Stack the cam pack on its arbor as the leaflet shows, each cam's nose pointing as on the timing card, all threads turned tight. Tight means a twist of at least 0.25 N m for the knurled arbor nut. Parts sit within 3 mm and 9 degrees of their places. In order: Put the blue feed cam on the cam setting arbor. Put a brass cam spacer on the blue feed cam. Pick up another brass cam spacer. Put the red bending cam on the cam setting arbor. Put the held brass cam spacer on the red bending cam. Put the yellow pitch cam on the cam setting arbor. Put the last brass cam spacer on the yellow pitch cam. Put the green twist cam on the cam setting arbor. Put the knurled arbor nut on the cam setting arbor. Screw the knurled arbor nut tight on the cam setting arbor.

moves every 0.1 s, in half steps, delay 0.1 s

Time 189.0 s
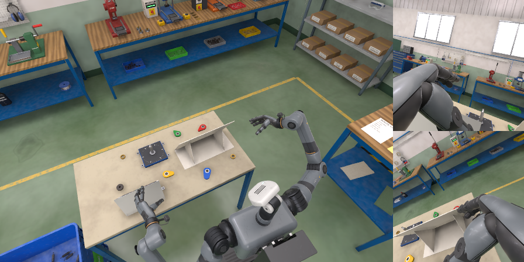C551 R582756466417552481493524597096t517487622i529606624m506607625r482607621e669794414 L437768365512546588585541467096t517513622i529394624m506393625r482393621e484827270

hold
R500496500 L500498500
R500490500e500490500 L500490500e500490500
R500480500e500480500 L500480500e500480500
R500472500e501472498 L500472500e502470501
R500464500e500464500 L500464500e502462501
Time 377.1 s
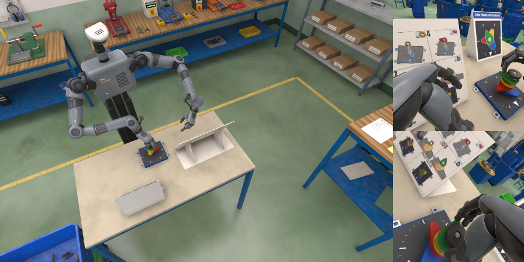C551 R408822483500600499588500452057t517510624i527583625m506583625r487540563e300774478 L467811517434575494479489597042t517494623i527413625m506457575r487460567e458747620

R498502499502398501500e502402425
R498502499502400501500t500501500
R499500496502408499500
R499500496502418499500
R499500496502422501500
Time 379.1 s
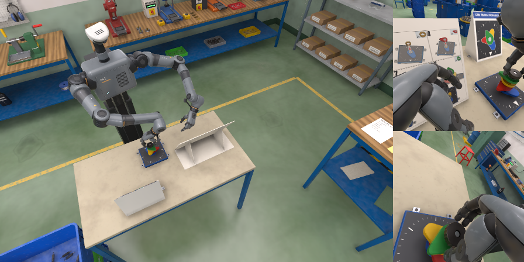C551 R409822483500600501400501498056t517511624i527583625m506583625r487540566e354739473 L467811517434575494479489597042t517494623i527413625m506457575r487460567e458747620

R498498499
hold
hold
Ri500499500m500499500
R500500500498502499500t500505500i500495500m500495500
R500500500498504499500
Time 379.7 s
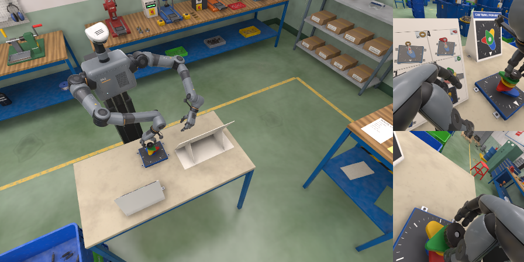C551 R408822483500600500401500483056t517511624i527583625m506583625r487540566e356737473 L467811517434575494479489597042t517494623i527413625m506457575r487460567e458747620

R500500500500504500500t500505500i500495500m500495500
Rt500504500i500495500m500495500
Rt500504500i500495500m500494500
Rt500499500i500495500m500494500
Rt500499500i500499500m500499500
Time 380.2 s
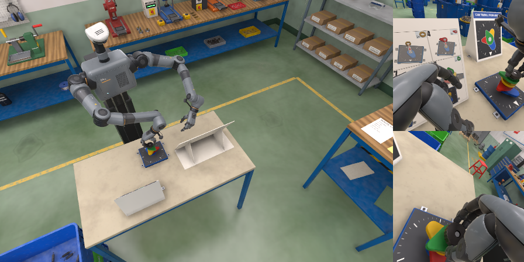C551 R409822483500600500401500485043t517515624i526575625m506575625r487540566e356737473 L467811517434575494479489597042t517494623i527413625m506457575r487460567e458747620

R500500500500504500500t500508499i500497499m500497498r500500499
R500500500500524500500t501518498i500494499m500494498r500500497
R500500500500548500500t502523496i499490498m500490497
R500500500500576500500r500500497
R500500500500596500500t502522495i499489498m500488497r500500497e476514489
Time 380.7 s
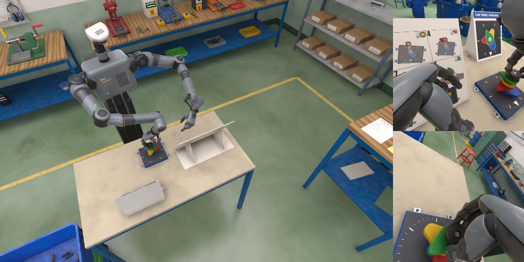C551 R409822483500600500401500510040t517518624i526574624m506574624r487540564e355739473 L467812517434575494479489597042t517494623i527413625m506457575r487460567e458747620

R499500502500604500500
R499500502500606500500r500500497
R499498502500606500500r500500497e438508463
R499498502500606500500
R499500502500606500500r500501498e416504460
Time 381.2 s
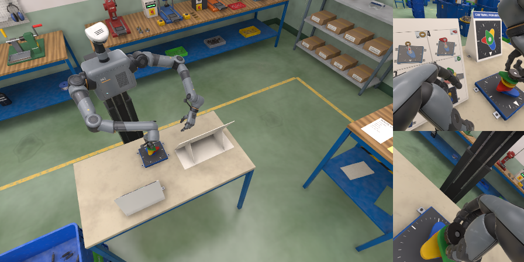C551 R408822483500600499454500589040t516518624i526574624m506574625r487540559e344742467 L467811516434575494479489597042t517494623i527413625m506457575r487460567e458747620

R499498502500606500500
R499500502500606500500
R499500502500604500500r500501499e408490474
R498500499500596500500
R498500499500588500500
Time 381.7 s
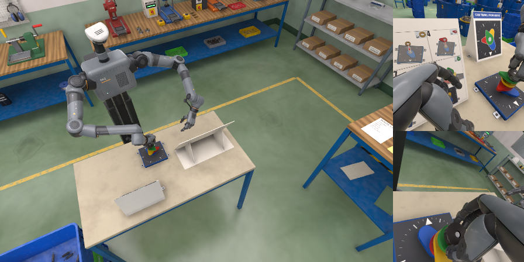C551 R409822483499600500549501587040t516517623i526573624m506574625r487542558e320742458 L467811516434575494479489597042t517494623i527413625m506457575r487460567e458747620

R498500501500584500500e435504499
R499500502498580499500e436534512
R499500502498578499500
R499500502498584499500t504522495r500501499
R501498502498592499500
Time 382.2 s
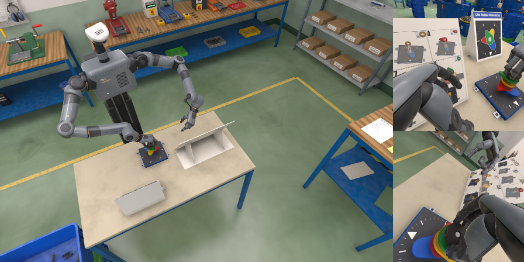C551 R409822483499600501596500528039t516518623i526573624m506574625r487542557e303747458 L467811516434575494479489597042t517494623i527413625m506457575r487460567e458747620

R501498502498600499500
R501498502498604499500
R501498502498606501500
R502498501498608501500
R502498501497608503500e567566577
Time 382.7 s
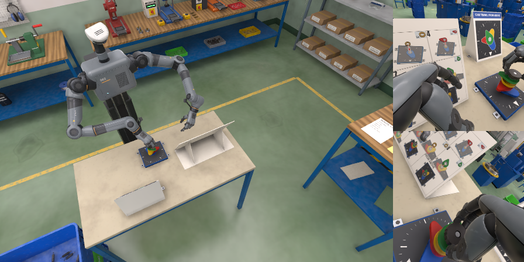C551 R408823483501600502572500431040t517517623i526573624m506574625r486543556e301777481 L467811516434575494479489597042t517494623i527413625m506457575r487460567e458747620

R502496501497608503500
R502496501497596503500
R501496502499578502500e571524557
R501496502499552502500
hold
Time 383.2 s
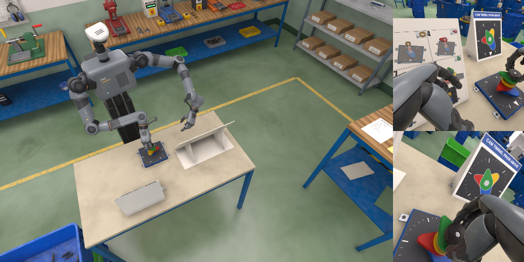C551 R408823483501600501505501400039t517517623i526573624m506574625r486543556e316785495 L467812517434575494479489597042t517494623i527413625m506457575r487460567e458747620

hold
R501496502499500502500
Re506488479
Re508470446
Re514456427
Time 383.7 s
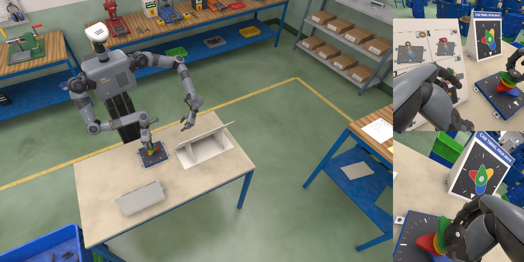C551 R408823483500600500500500400039t517518623i526573624m506574625r486543556e319785495 L467811517434575494479489597042t517494623i527413625m506457575r487460567e458747620

Re516448426
R501498502e521442429
Re524436434
Re529432440
Re533428445
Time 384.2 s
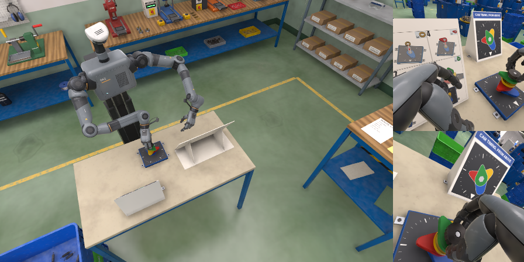C551 R408823483501600500500500400039t517518623i526574624m506574625r486543556e323771477 L467811516434575494479489597042t517494623i527413625m506457575r487460567e458747620

R499498502e535424452
Re539420460
R499500504501500502500e543416467
Re543422475
R498500501
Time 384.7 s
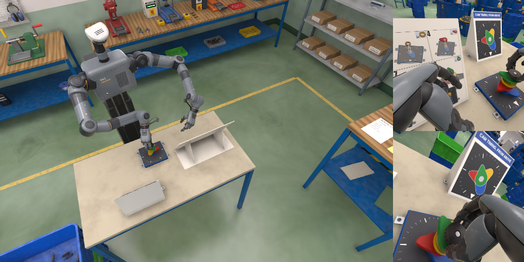C551 R409823483501600500500500400039t517518623i526574625m506574625r486543556e335746463 L467812516434575494479489597042t517494623i527413625m506457575r487460567e458747620

Re509482497
hold
hold
hold
R499500502500496500500t501512498i499494499m500494498
R498500501500494500500t500501500i500499500m500499500
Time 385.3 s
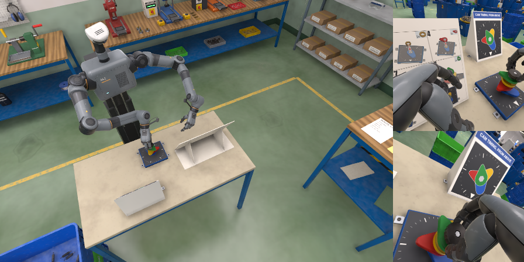C551 R409822483501600500500500400039t518518623i526574625m506574625r486543556e336744463 L467812517434575494479489597042t517494623i527413625m506457575r487460567e458747620

Rt500499500i500501500m500501500
R499500502500494500500t499499500i500501500m500502500
R499500502500476500500t499498500i500502500m500502500
R498500499500452500500t499497500i500502500m500502500
R499500498502424501500t500494500i501507500m500508500r500499503e462456472
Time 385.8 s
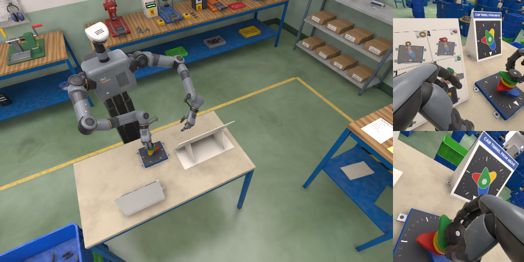C551 R409823483501600500510500401044t518516624i526577625m506577625r486543556e335742462 L467812517434575494479489597042t517494623i527413625m506457575r487460567e458747620

R498500499502404501500t500495500m500507500r500499505e452440467
R500498500501396498500m500505500r500499505
R500498500501394498500i500501500r500499505e447438476
R498498499502394499500t499500500r500499505
R501498498502394499500r500499504e474444490
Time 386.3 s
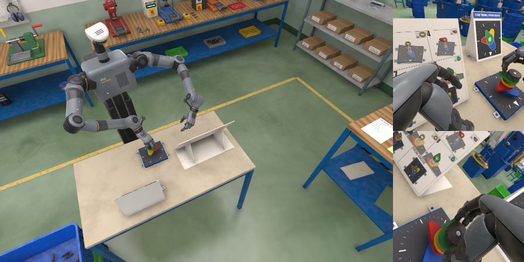C551 R409823483500600499582500443057t517510624i527584625m506583625r487542562e323728454 L467811517434575494479489597042t517494623i527413625m506457575r487460567e458747620

R501500498502392499500r500499503
R501500498502394499500
R501498496502394499500
R501498496502394499500
R501498496502394501500e570484519
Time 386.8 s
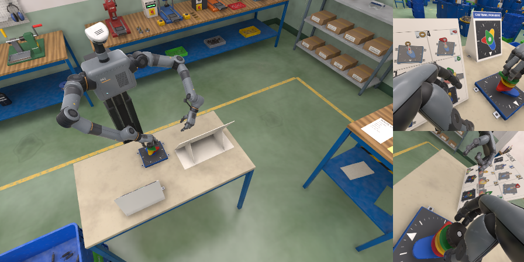C551 R408823483500600500588500548056t516510624i527583625m506583625r487540566e328713455 L467811517434575494479489597042t517494623i527413625m506457575r487460567e458747620

R501500498500394500500
R501500498500394500500
R502500499502392501500e570540531 Le502500501
R504498499500392500500
R502500499499394502500e570546544
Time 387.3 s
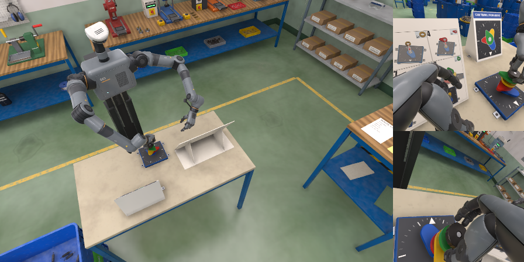C551 R408823483501600500507500600056t516510624i527583625m506583625r487540566e346719462 L467812517434575494479489597042t517494623i527413625m506457575r487460567e458747620

R504498499499394502500
R502500501499394502500
R503498503500394500500e550528549
R501500502498394499500e535528538
R500502500498394499500
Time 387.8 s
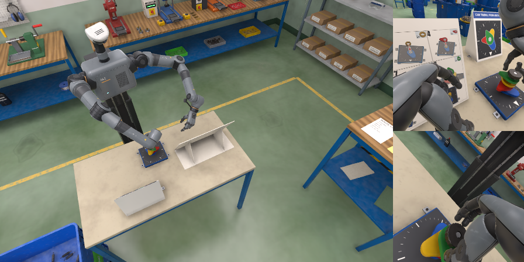C551 R408822483500600501420500560056t516510624i527583625m506583625r487540566e360727474 L467812517434575494479489597042t517494623i527413625m506457575r487460567e458747620

R502500501500396500500
R502500501500410500500e521482521
R504498501498432499500
R501500502498462499500
R500500500500486500500
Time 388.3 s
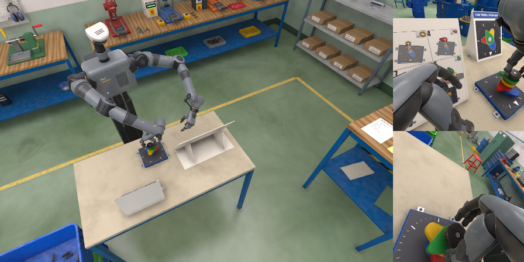C551 R408822483500600500401500488056t516510624i527583625m506583625r487540566e365724479 L467811517434575494479489597042t517494623i527413625m506457575r487460567e458747620

R500500500
hold
Rt500503500i500497500m500497500
R499500502498504499500t500505500i500495500m500495500
R499500502498506499500m500495500
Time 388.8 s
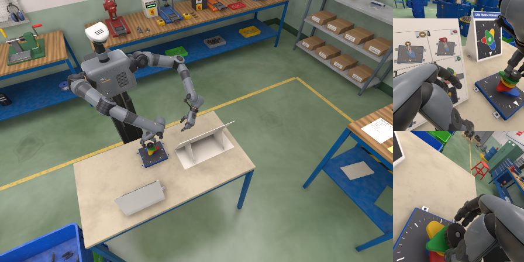C551 R408822483500600500402500482054t516511624i527582625m506582625r487540566e366723480 L467811517434575494479489597042t517494623i527413625m506457575r487460567e458747620

R500500500500504500500t500504500i500495500m500494500
R500500500t500504500i500495500m500494500
Ri500495500m500494500
Rt501499500i500495500m500494500
Rt501503500i500498500m500498499
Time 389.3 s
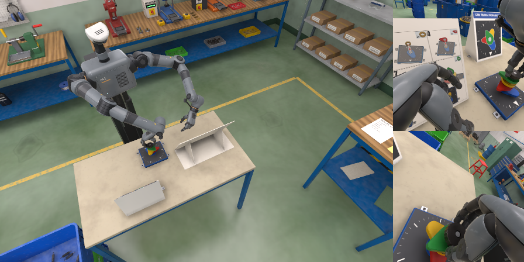C551 R409822483500600500401500485043t516515624i526575625m506574625r487540566e366723480 L467811517434575494479489597042t517494623i527413625m506457575r487460567e458747620

R500500500500504500500t501512498i500495499m500495498r500500498
R500500500500524500500t501521496i499492498m500492497r500500497
R500500500500550500500t502522496i499491498m500491497
R500500500500578500500t502523496i499489498m500489497r500500497
R500500500500598500500r500500497
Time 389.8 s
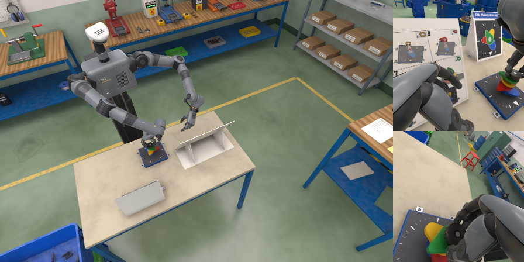C551 R409823483500600499400500504040t516517623i526574625m506573624r487540564e365726479 L467812517434575494479489597042t517494623i527413625m506457575r487460567e458747620

R500500500500606500500t502521496
R500500500500608500500r500500497
R500500500500608500500
R500500500500608500500
R500500500501608498500r500501498
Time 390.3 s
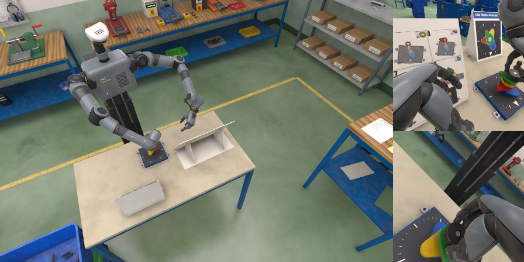C551 R409823483499600499447500585039t516518623i526574625m506573625r487540560e352732468 L467811517434575494479489597042t517494623i527413625m506457575r487460567e458747620

R500498500501608498500
R499498502500608500500
R499500502500608500500r500501499
R498498501501608498500
R498498501501608498500
